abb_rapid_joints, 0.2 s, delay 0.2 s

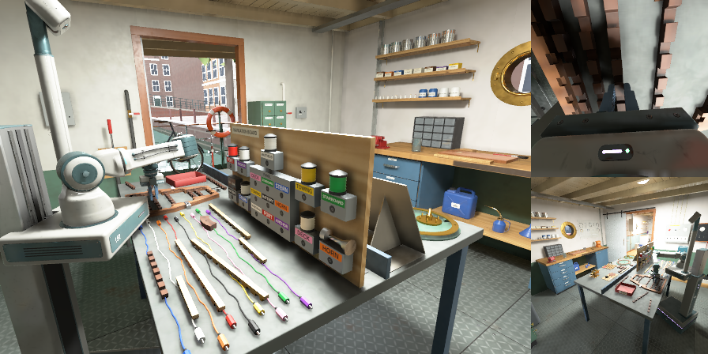R joints -40 85 79 101 93 -78 -157, 87 518 894, 0 0 -100, 89 46 0, 15. Torso joints 611. Base. Camera 590 -873 1348, 6 97 -25, 100 -7 -2
MoveAbsJ [-39.8,84.9,78.9,101.4,93.0,-78.2,-156.8], vmax, fine, tool0;
g_MoveTo 15.4;
Set_torso [611.1];
Set_base [0.0,0.0,0.0];

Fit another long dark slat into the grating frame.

MoveAbsJ [-40.0,85.5,78.1,101.4,92.2,-77.5,-156.6], vmax, fine, tool0;
g_MoveTo 0.0;
Set_base [0.1,0.0,0.0];
